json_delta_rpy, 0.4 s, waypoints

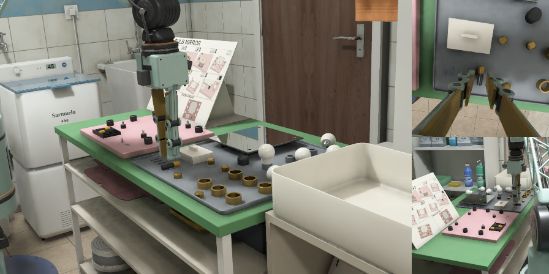R 395 -791 57, 0 0 -100, 0 -100 0, 28. Base. Camera -164 -1891 430, 50 82 -27, 84 -53 -7

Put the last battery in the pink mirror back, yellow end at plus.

{"arm": {"position": {"x": -0.1, "y": 0.1, "z": -23.1}, "rotation": {"roll": 0.0, "pitch": -0.2, "yaw": -0.6}}, "base": {"forward": 0.0, "left": -0.1, "turn_left": 0.0}}
